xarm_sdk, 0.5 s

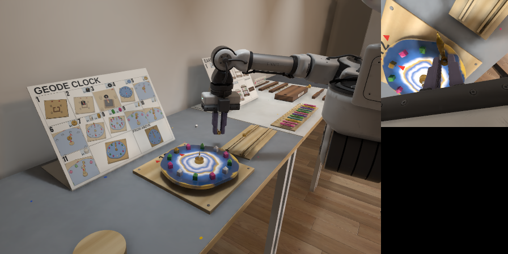R 632 -62 112, 1 -1 -100, -51 -86 0, 14. Base. Camera 127 479 426, 71 -59 -38, -64 -77 1
arm.set_servo_cartesian([632.1, -62.3, 112.4, 179.7, -0.6, -30.5])
arm.set_gripper_position(106)
base.move(0.0, 0.0, 0.0)

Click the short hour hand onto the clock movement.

arm.set_servo_cartesian([610.3, 23.8, 107.5, 179.3, -0.3, 11.4])
arm.set_gripper_position(0)
base.move(0.1, -0.2, 0.0)
